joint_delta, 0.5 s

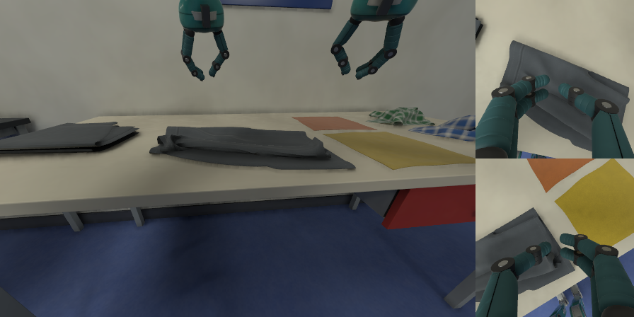R joints 89 66 -41 104 -115 100 -13, 597 -258 999, 45 -11 -89, -43 -90 -10, 12, tips 0 -13 142, 12 15 144, -12 15 144. L joints 109 42 -61 81 -116 93 -10, 658 80 997, 46 7 -89, 33 -94 10, 13, tips 0 14 142, 12 -15 145, -12 -16 145. Torso joints 413. Base. Head 0 26. Camera 192 0 974, 90 0 -44, 0 -100 0

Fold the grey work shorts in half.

R543449422448531519716514t500491504i500506502m500506502 L480463509447512546676514t500509503i500494502m500495502
